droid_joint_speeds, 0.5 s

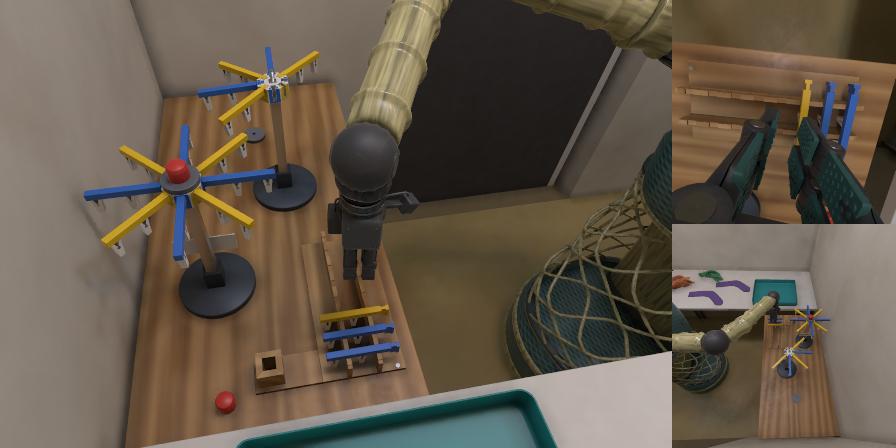R joints 109 26 66 82 110 79 -107, 857 -79 882, -1 0 -100, 39 92 -1, 21. Torso joints 504. Base. Camera 1056 314 1497, -24 -60 -76, -93 37 0

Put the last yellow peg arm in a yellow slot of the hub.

[-0.16, -0.11, -0.01, -0.06, -0.09, -0.11, -0.29, 0.81, 0.000, 0.000, 0.000, 0.000]
